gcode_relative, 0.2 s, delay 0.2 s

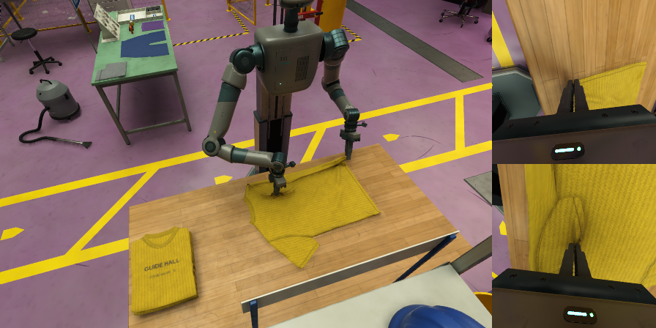R 434 -177 40, 0 0 -100, 100 1 0, 5. L 330 321 48, 43 -9 -90, 90 5 42, 4. Base. Camera 1207 -523 1248, -64 15 -75, 28 96 -4

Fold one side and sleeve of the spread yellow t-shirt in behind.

T1 G91 G1 X10.1 Y0.1 Z0.6 A0.0 B0.0 C0.0 S6.5
T2 G91 G1 X7.4 Y-0.7 Z-1.1 A1.1 B3.6 C-0.2 S0.0
